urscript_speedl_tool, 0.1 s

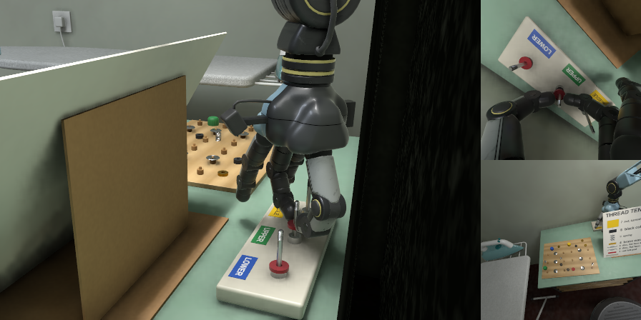R 77 269 525, -1 100 -1, -36 1 93, 13, tips 0 -22 158, 30 106 170, 0 14 160, -30 106 170. Camera 1077, 1 34 94, 100 -2 0

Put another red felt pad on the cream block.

speedl(in_tool([0.000, 0.000, 0.026, 0.00, 0.00, 0.00]), a=5)
rq_move(255)
set_thumb([0.000, 0.000, 0.000])
set_index([0.000, 0.000, 0.000])
set_middle([0.000, 0.000, 0.000])
set_ring([0.000, 0.000, 0.000])
